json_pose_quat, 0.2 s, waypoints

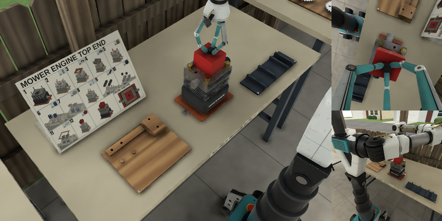R 481 -159 271, 1 -1 -100, 96 -28 1, 18, tips 0 -16 198, 14 8 199, -13 7 199. Base. Camera 36 609 1024, 40 -47 -79, -76 -65 0
{"arm": {"position": [0.481, -0.159, 0.271], "rotation": [0.007, 0.801, 0.598, 0.002], "gripper": 0.018, "thumb": [0.000, -0.016, 0.198], "index": [0.014, 0.008, 0.199], "middle": [-0.013, 0.007, 0.199]}, "base": [0.000, 0.000, 0.000]}

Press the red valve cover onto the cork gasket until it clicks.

{"arm": {"position": [0.481, -0.159, 0.274], "rotation": [0.007, 0.801, 0.599, 0.002], "gripper": 0.019, "thumb": [0.000, -0.017, 0.198], "index": [0.015, 0.008, 0.199], "middle": [-0.014, 0.008, 0.199]}}
